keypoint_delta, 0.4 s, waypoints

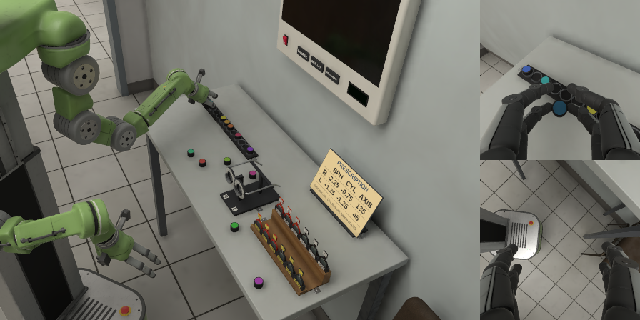R -267 995 756, 17 95 26, 95 -9 -31, 126, tips 18 -74 147, 18 74 147, -18 74 147, -18 -74 147. L -101 1010 1588, 38 69 62, 86 0 -51, 20, tips 18 18 146, 18 -18 146, -18 -19 147, -18 19 147. Base. Camera 1100, 2 64 77, 100 -3 0

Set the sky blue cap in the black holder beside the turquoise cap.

R500500500 L515504573462501529444500510t500500500i500500500m500509497r500491497 B500500500
